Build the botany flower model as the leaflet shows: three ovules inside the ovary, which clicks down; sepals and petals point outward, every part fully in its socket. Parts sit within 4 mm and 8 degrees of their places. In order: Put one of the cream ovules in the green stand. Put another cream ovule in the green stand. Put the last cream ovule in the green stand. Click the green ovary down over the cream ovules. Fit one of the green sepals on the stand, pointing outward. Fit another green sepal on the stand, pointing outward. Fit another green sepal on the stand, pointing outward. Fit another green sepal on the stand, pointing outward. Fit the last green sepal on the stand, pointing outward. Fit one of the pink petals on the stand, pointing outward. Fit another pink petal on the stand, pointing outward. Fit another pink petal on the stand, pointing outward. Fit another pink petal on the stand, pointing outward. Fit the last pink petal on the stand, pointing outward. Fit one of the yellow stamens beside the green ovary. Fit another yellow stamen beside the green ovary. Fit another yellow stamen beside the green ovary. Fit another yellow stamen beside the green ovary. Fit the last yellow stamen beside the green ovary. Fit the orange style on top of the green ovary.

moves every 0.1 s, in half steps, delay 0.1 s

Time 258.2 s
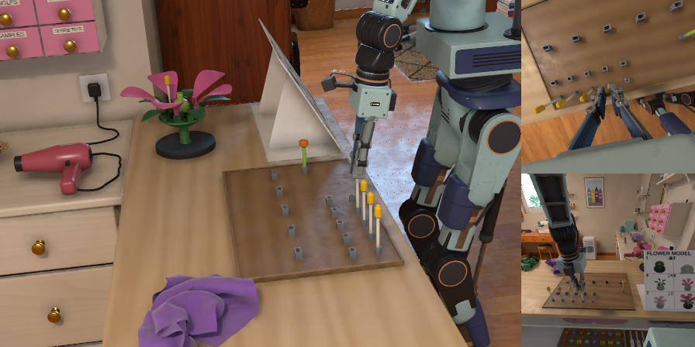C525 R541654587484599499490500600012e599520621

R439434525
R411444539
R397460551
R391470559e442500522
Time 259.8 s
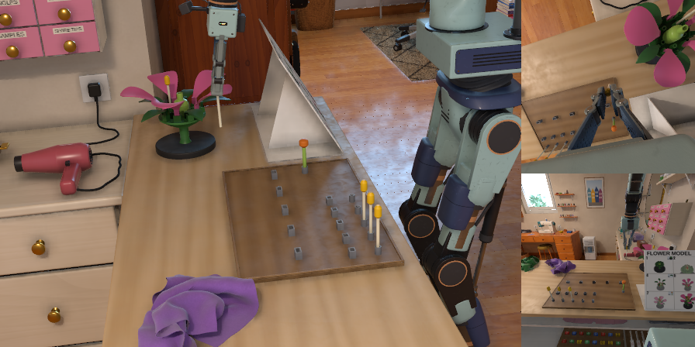C525 R467626647485599499490499600012e558517651

R437478608e455518552
R443478608e457520553
R446478612e457522558
R449480615e455524561
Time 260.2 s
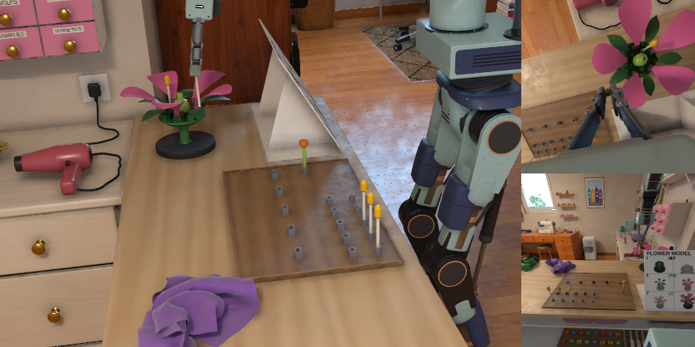C525 R454621670485599499490500600012e548521662

R453486612e459528563
R457496608e460534561
R464510596e465538554
R475530572
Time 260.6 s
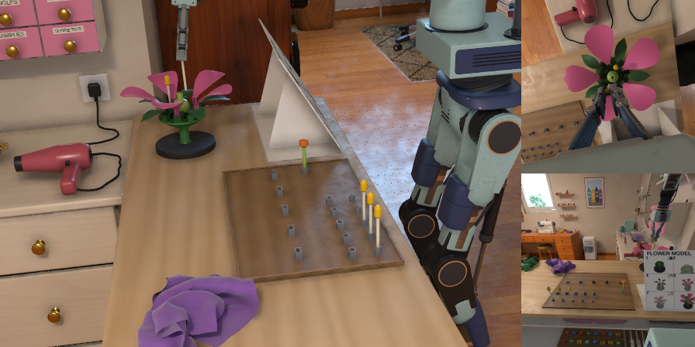C525 R443619697485599499490500600012e538530679

R484544546
R493542521
R499534506
R500522500
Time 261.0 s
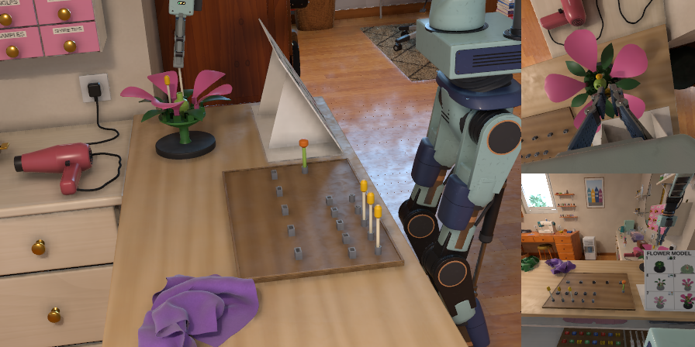C525 R441628703484599499490500600012e535535683

R501514498
R500510500
R500508500
R500504500
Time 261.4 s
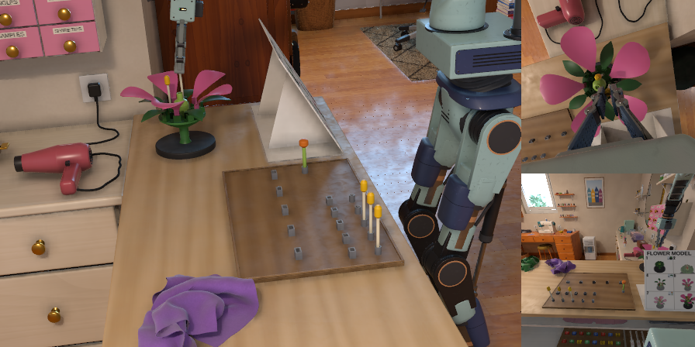C525 R441630703484599499490499600012e534536682

R500504500
hold
hold
hold
hold
